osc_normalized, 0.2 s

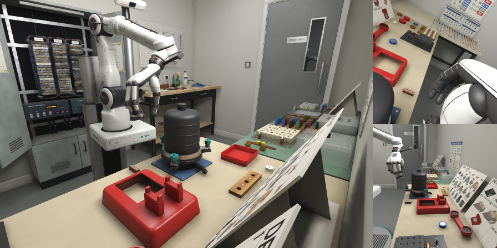R 459 -15 189, 15 -1 -99, 2 -100 1, 34, tips 21 39 177, 34 94 178, 9 94 178, -14 57 94, -30 55 85. Base. Camera 1123 -361 361, -74 61 -29, 63 77 1

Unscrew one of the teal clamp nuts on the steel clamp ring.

[-0.025, 0.088, -0.048, 0.005, -0.075, -0.108, 0.50, 0.000, 0.000, 0.000, 0.000, 0.000, 0.000, 0.000, 0.000, 0.000, 0.000, 0.000, 0.000, 0.000, 0.000, 0.000, 0.000, 0.000, 0.000]
